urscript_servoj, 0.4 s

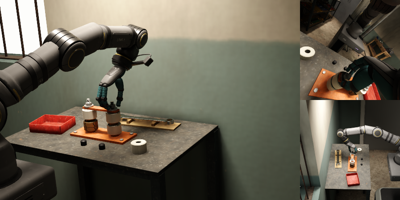R joints 20 61 31 43 -11 114 -153, 504 -45 906, 0 0 -100, -92 40 0, 26, tips 13 21 104, 20 60 105, 5 59 105. Torso joints 492. Base. Camera -609 -860 1319, 82 50 -28, 51 -86 -6
servoj([0.3408, 1.0699, 0.5324, 0.7435, -0.1923, 1.9976, -2.6770])
rq_move(173)
set_thumb([0.013, 0.021, 0.104])
set_index([0.020, 0.060, 0.105])
set_middle([0.005, 0.059, 0.105])
set_torso([0.492])
set_base([0.000, 0.000, 0.0000])

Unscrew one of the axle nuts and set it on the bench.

servoj([0.3949, 1.0381, 0.5365, 0.8001, -0.0995, 1.9280, -2.5171])
set_thumb([0.013, 0.019, 0.104])
set_index([0.020, 0.059, 0.105])
